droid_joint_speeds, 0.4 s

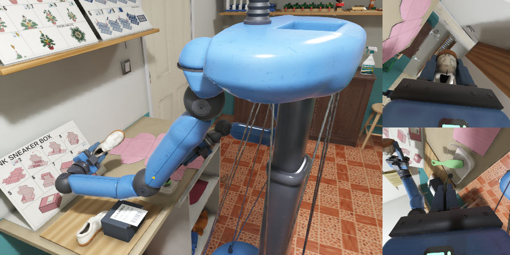R joints -39 -33 140 14 -54 -110, 307 23 144, 49 65 -58, -30 -49 -82, 9. L joints 24 27 63 92 -95 -149, 621 212 202, 32 -95 4, 49 20 85, 45. Torso joints 677. Base. Camera -282 793 807, 51 -73 -46, -83 -56 -3

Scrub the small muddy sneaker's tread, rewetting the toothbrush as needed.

[0.00, -0.03, -0.35, 0.10, 0.37, -0.15, 1.00, 0.00, 0.00, 0.01, 0.00, 0.00, 0.00, 0.62, 0.000, 0.000, 0.000, 0.000]
